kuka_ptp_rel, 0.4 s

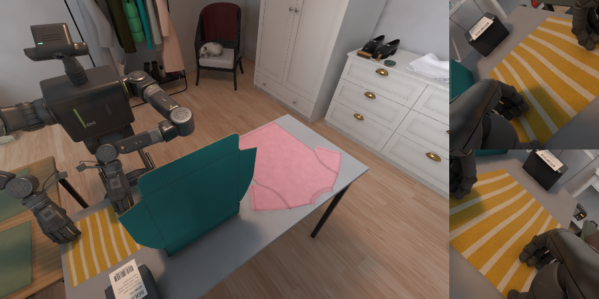R joints -43 122 28 128 43 -37 81, 447 -245 15, -1 5 -100, 98 21 0, 44, tips 15 17 124, 21 77 125, 4 76 125, -12 78 122, -27 79 109. L joints 90 14 -95 111 42 -82 90, 449 -69 15, -1 -5 -100, -98 22 0, 45, tips 15 -17 125, 21 -77 125, 4 -76 125, -12 -77 122, -27 -79 109. Torso joints 190. Base. Camera 1066 26 782, -59 39 -71, 57 82 -1

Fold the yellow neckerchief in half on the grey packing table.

R: PTP_REL {A1 -0.50, A2 -0.02, A3 0.21, A4 0.00, A5 -0.50, A6 -0.11, A7 0.33}
R: GRIP(44.9)
L: PTP_REL {A1 -0.22, A2 -0.14, A3 -0.13, A4 -0.21, A5 -0.24, A6 0.11, A7 0.04}
L: GRIP(44.9)
L: SET_thumb({thumb_x 0.1, thumb_y -0.2, thumb_z -1.1})
L: SET_middle({middle_x 0.0, middle_y -0.6, middle_z 1.2})
